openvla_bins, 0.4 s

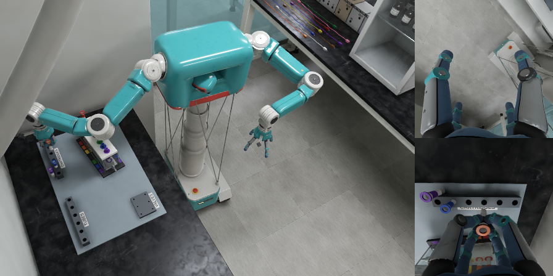R -741 24 1632, -9 61 79, 24 -76 61, 7, tips 0 -11 123, 10 0 123, 0 9 123, -11 0 122. L 249 31 1695, -9 61 79, -90 30 -33, 126, tips 0 73 123, 73 0 123, 0 -73 123, -73 0 123. Base. Camera 1483, 9 -61 -79

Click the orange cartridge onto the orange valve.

178 85 102 128 121 119 0 128 128 128 128 128 128 128 128 128 128 128 128 128 128 128 128 128 128 255 128 128 128 128 128 128 128 128 128 128 128 128 128 128 128
